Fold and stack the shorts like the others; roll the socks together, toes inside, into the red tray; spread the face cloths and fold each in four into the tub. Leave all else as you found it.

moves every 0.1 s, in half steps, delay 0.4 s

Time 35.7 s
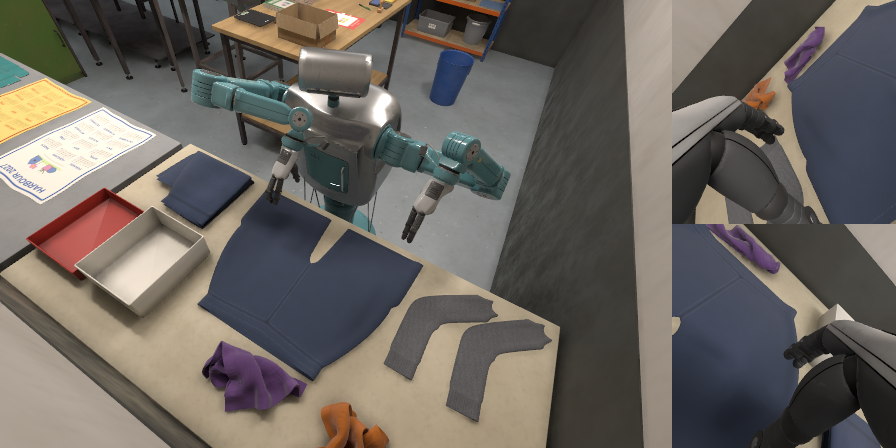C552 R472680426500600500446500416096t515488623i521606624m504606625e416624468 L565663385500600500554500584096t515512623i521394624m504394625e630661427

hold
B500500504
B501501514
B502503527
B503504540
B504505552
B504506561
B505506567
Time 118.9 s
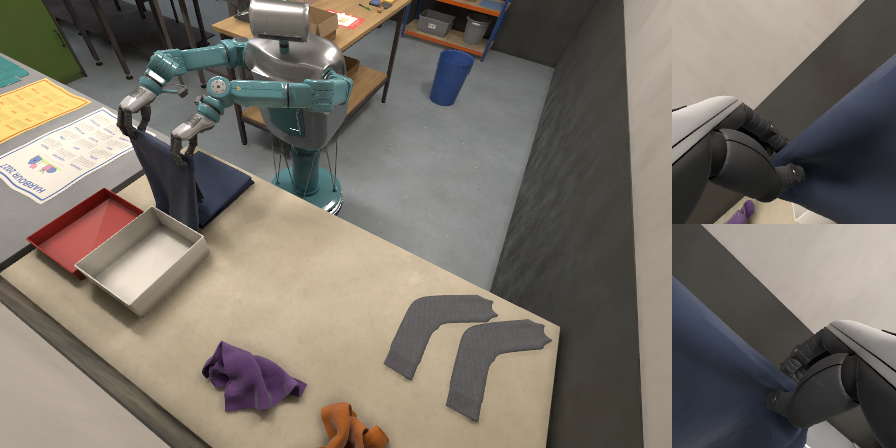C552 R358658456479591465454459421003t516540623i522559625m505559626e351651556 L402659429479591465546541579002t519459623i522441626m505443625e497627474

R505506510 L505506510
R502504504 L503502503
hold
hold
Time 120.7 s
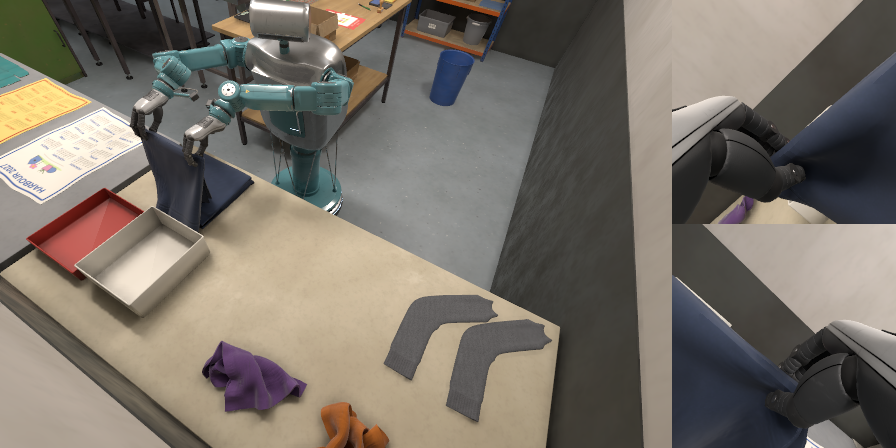C552 R361663461478590462454456423003t516540623i522559625m505559626e348654559 L405663435478590462546544577002t519459623i522441626m505443625e501628473

R489496482 L489498482
R485496478 L486496477
R483496474500500503500 L483496474e480500504
R481498473 L483498474
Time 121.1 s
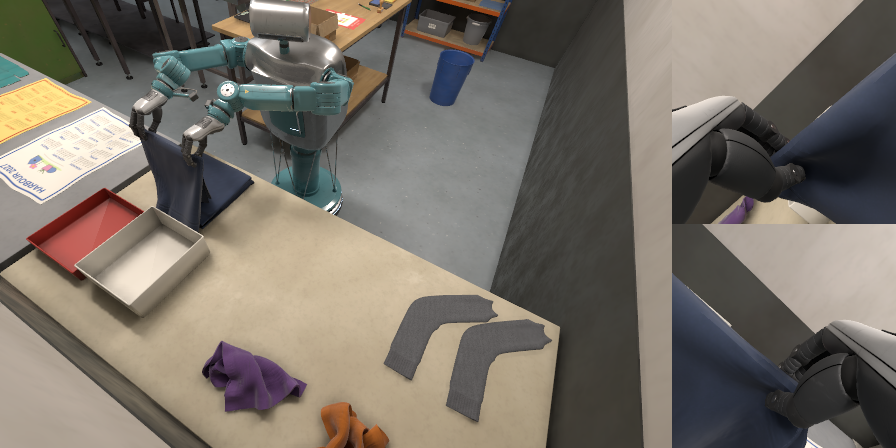C552 R360663460478590462454456423003t516540623i522559625m505559626e349654559 L404663434478590462546544577002t519459623i522441626m505443625e500628473

R483500474 L483500474
R483506474 L484506473
R486508477 L486510477
R495516490497500500500 L494516492497500503500
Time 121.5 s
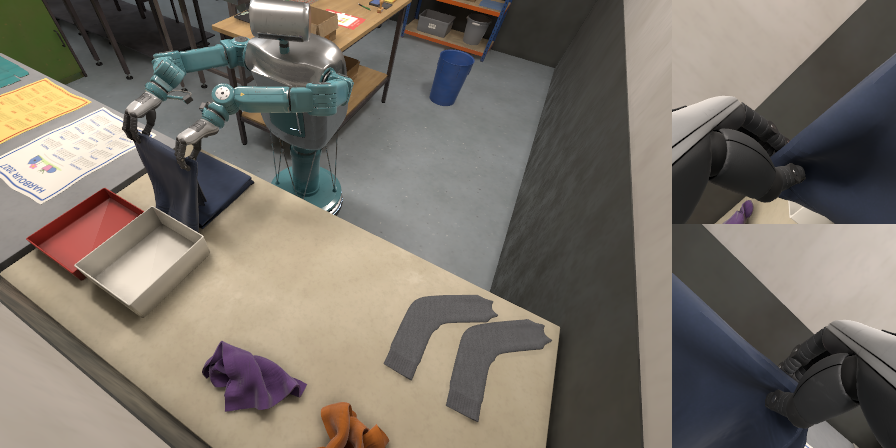C552 R356662454477590463455456422003t516540623i522559625m505559626e351653556 L401662428478590462546544577002t519459623i522441626m505443625e496629474

R505522507496500502500 L505522507496500504500
R511520521496500502500 L512520519
R516514525496500502500 L516514525497500500500
R516510527 L517510526497500500500e520490499
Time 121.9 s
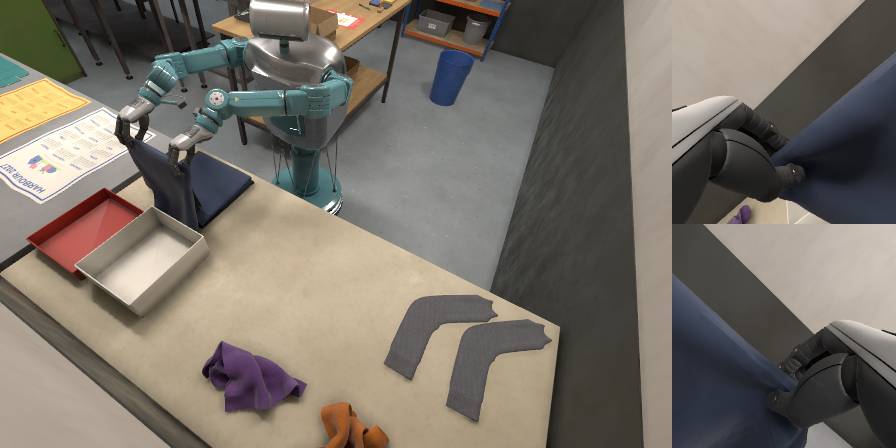C552 R354664450477590462455456423003t516540623i522559625m505559626e353654554 L398664424477589461546545577002t519459623i522441626m505443625e493631473

R519510527499500501500e486502519 L519510527
R517510526497500503500 L517512526497500503500
R516512525496500502500 L517512526
R516518525496500502500 L516516525496500502500
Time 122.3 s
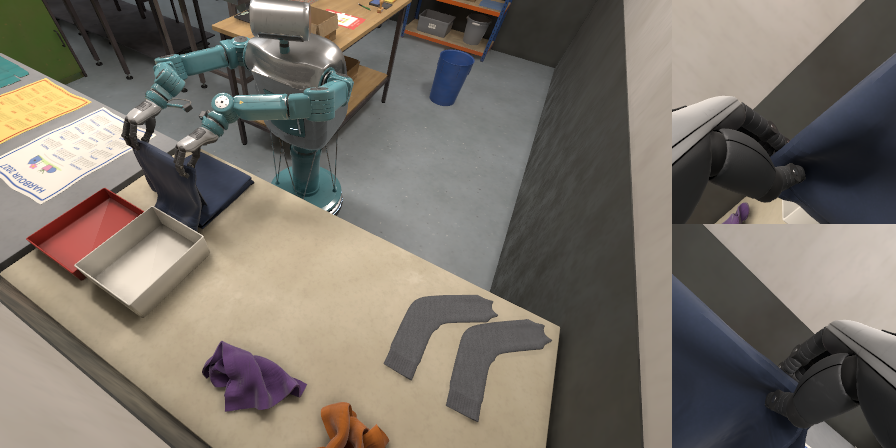C552 R357668455476588460455453424003t516540623i522559625m505559626e350658557 L401668428476588460545547576002t519459623i522441626m505443625e497632472

R516518525497500503500 L514518523495500503500
R516518525497500503500 L516518525
R514518523496500502500 L516518525496500502500
R514520523496500502500 L514518523496500502500
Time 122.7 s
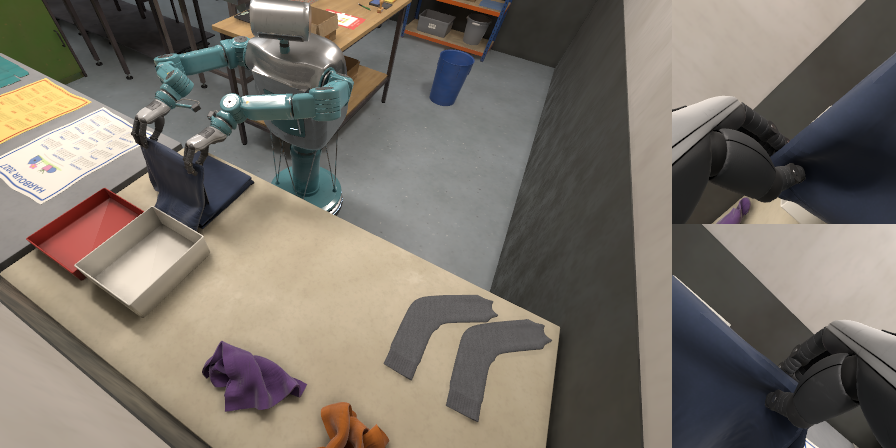C552 R360670460475587457456450425003t516540623i522559625m505559626e347660561 L404670433475587457544550575002t519459623i522441626m505443625e501632471

R514520523496500502500 L514520523496500502500
R514520523495500503500 L515520522496498502500
R514520523 L513520522495498503500
R513520522496500504500 L513522522495500503500e505508497
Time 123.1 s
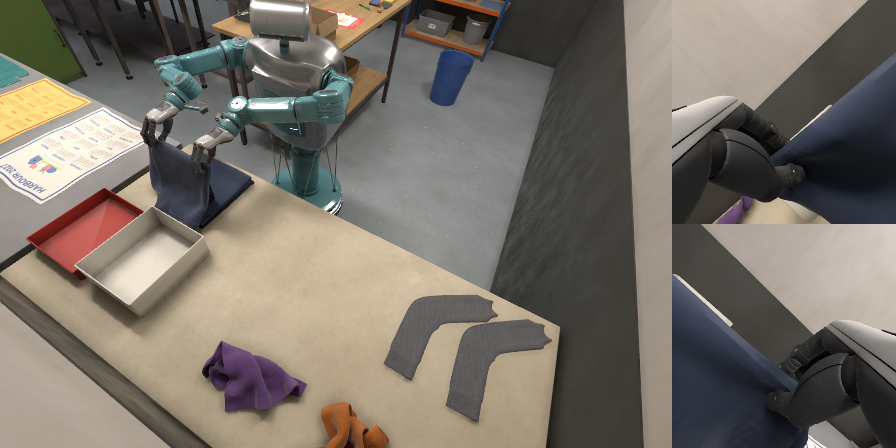C552 R363674464473585455457448427003t516540623i522559625m505559626e346662563 L407674438473585455544553573002t519459623i522441626m505443625e503633471

R513522522495500503500 L514522520e504504498
R512520519496500502500 L512520519497500503500
R509518516496500502500e495506509 L509516516497500503500
R506512511e498502506 L506512511496500502500
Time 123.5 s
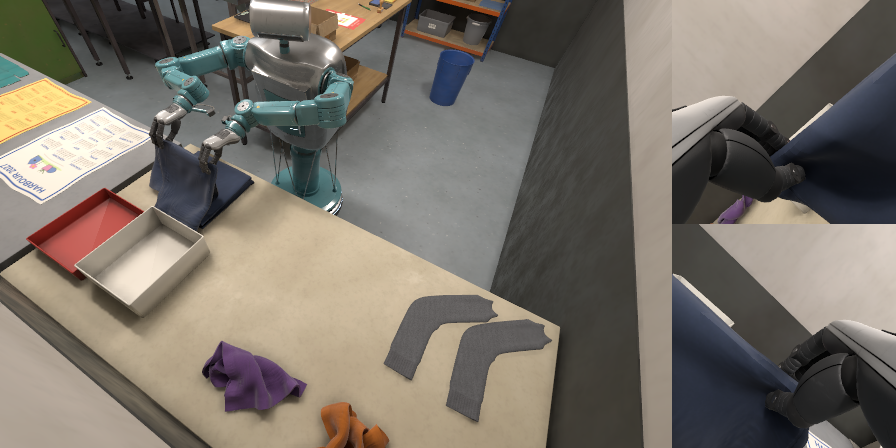C552 R366678469472583453458445428003t516541623i522559625m505559626e345666566 L410678443472583452542556571002t519459623i522441626m505443625e504635470

R505506507 L503508508
R502502504 L502504504
hold
hold
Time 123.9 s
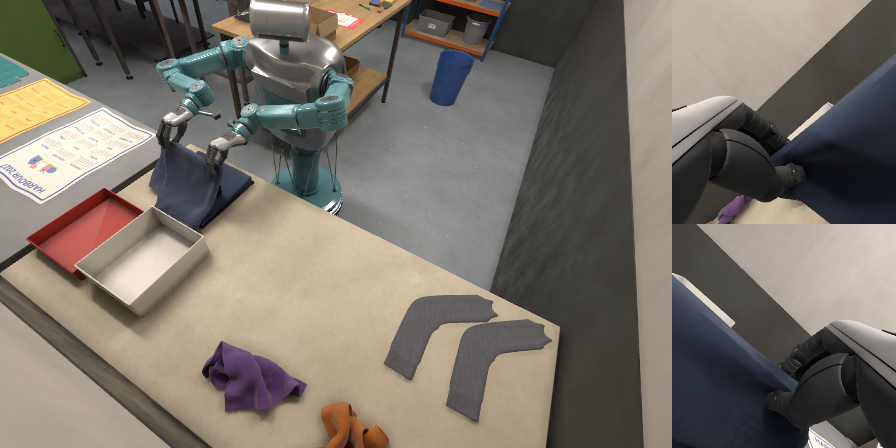C552 R368682473470581450459441430003t516541623i522559625m505559626e344669568 L412682446470581450541558570002t519459623i522441626m505443625e505637469

R500500500
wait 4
R503502503499500501500 L503502503499500501500
R505506507 L505504507
R506510511497500503500 L506510511497500500500
R509514516496500502500 L509514516496500502500
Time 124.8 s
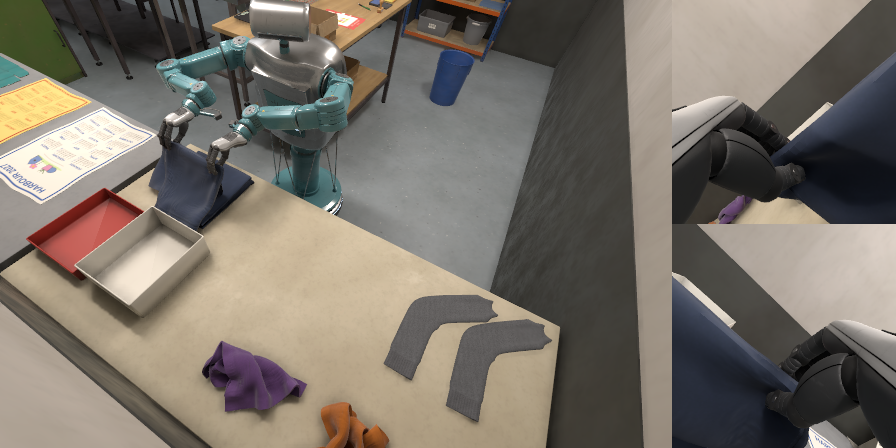C552 R368683474470581450459441430003t516541623i522559625m505559626e343669569 L412683447470581449541559570002t519459623i522441626m505443625e505638469

R513520522495500503500 L513518522495500503500
R514522523495500503500 L516520525493500505500
R516522525495500503500 L516522525495500503500e493514499
R516522525493500505500 L516522525495498503500e494510498
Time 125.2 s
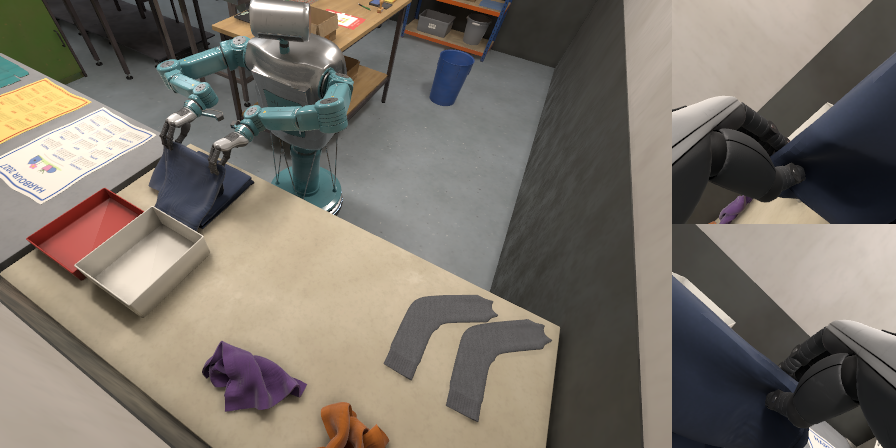C552 R369684475469580448460440431003t516541623i522559625m505559626e343670569 L413684449469580448541560569002t519459623i522441626m505443625e505639469

R516524525493500505500 L514522526495498503500e487514499
R513524525493500505500 L514524526493500505500e491518498
R513522525495500503500 L516522525493500505500e491518498
R516522525495500503500 L516522525492500503500
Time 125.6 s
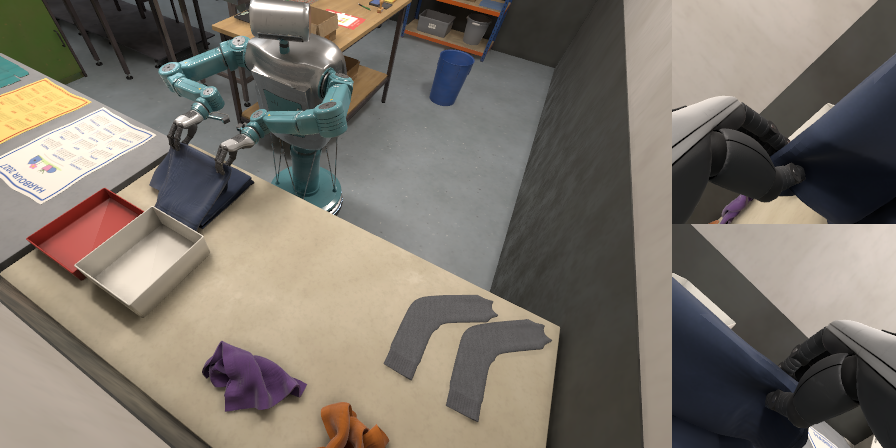C552 R373689481467576445461435434003t516541623i522559625m505559626e343675572 L417689454467576444539565566002t519459623i522441626m505443625e505642468

R516524525493500505500 L514524526493500502500
R516522525493500505500 L513524525493500505500
R514522526493500505500e503516508 L516522525493500505500
R514524523495500503500e503514508 L514522523495500503500
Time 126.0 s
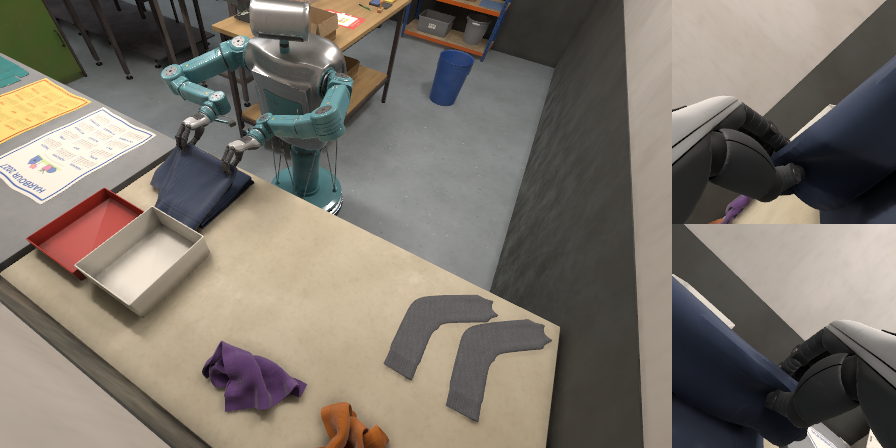C552 R375694485465573442463432437003t516541623i522559625m505559626e343678574 L420693459465573441537568563002t519459623i522441626m505443625e503645468

R511522521495500503500e503516508 L513522522496500502500
R510518519496500502500e505516507 L511520518496500502500
R508514512e502512504 L508514512
R505508507499500501500e501506501 L503508508499498501500
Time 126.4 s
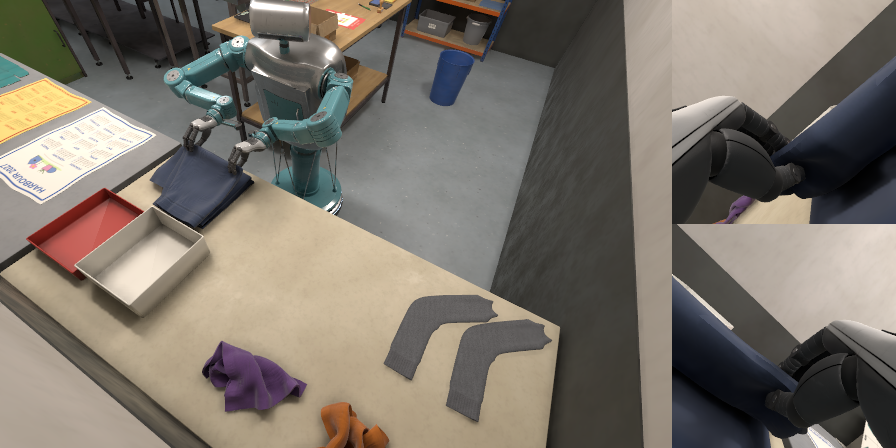C552 R378698490463569438465428440003t516541623i522559625m505559626e344683576 L423698464463569438535573559002t519459623i522441626m505443625e500650467

L502504504
R500502503
hold
hold
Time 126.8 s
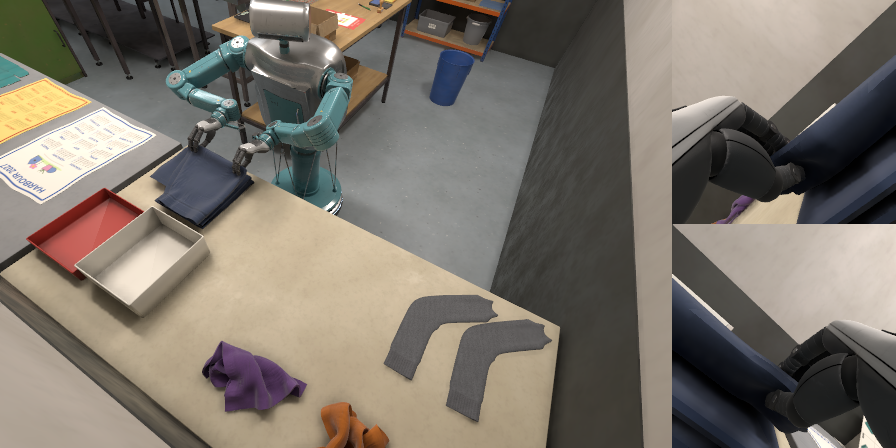C552 R380702493462567436466426442003t516541623i522559625m505559626e345686578 L425702467462567436534574558002t519459623i522441626m505443625e498654468

hold
R501500501 L501500501
R503500503
R505502507 L503504505
R506504508 L506506508500502500500e506512500
R506506508499500499500 L506506508e510518498
R509506508 L506506505e510520498
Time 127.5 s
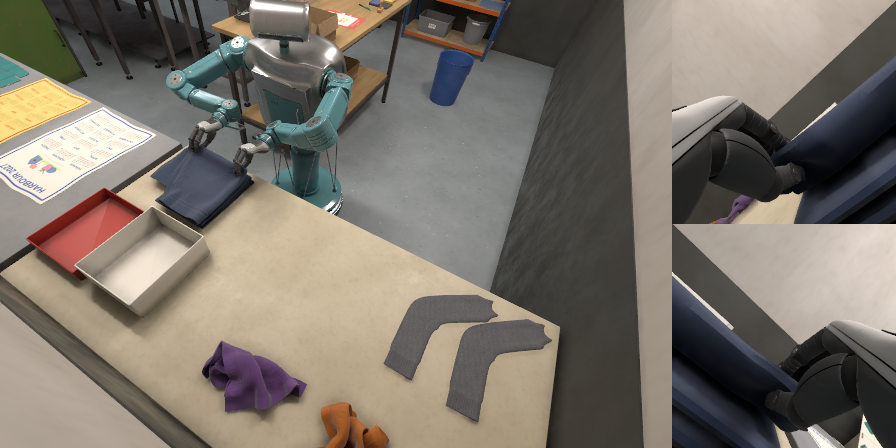C552 R380702494462567436466426442003t516541623i522559625m505559626e345686578 L425702467462567436533574558002t519459623i522441626m505443625e497655468

R505506507 L504506504e508520499
R504502504 L503502503e508516499
L503500503e506510500
hold
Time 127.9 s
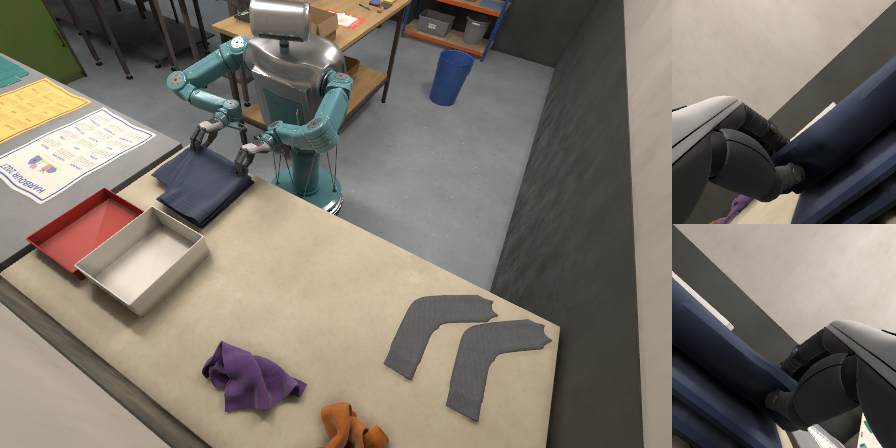C552 R382703495462567436466425443003t516541623i522559625m505559626e345687578 L426703469462567436534574558002t519459623i522441626m505443625e498657467

hold
hold
hold
L499500499
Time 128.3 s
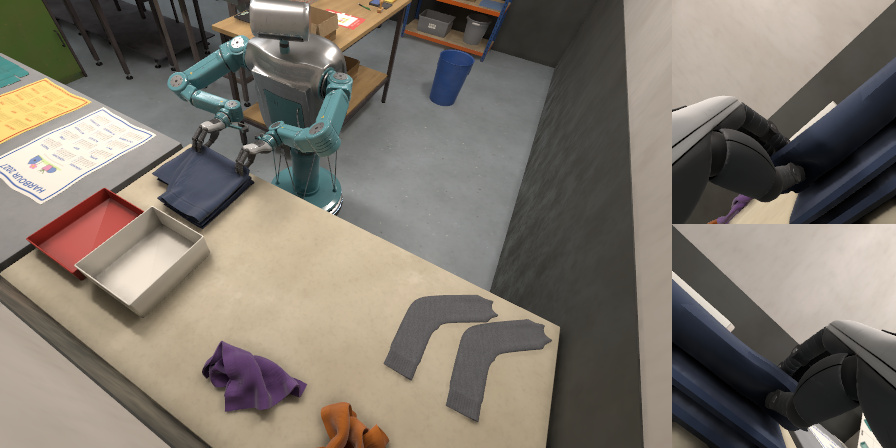C552 R383704496462567436466425443003t516541623i522559625m505559626e345688578 L426704469462567436534574558002t519459623i522441626m505443625e500660467

R499498499t505534481 L499498499
R496498496t503526487i498479491m499488494 L497496497t500474487i498522490m499511495
R494496495t501508497i499492497m499496497 L497496495t498492497i498510496m499503498
R495494493t500494501i501500500m499501499 L495494493499500499500t496506501i499500499m499497500
R495494493t501493501i503501500 L495494493t496507502
R495494493t500490501i502505500m500505499 L495494493t496511501i499496500m500494500
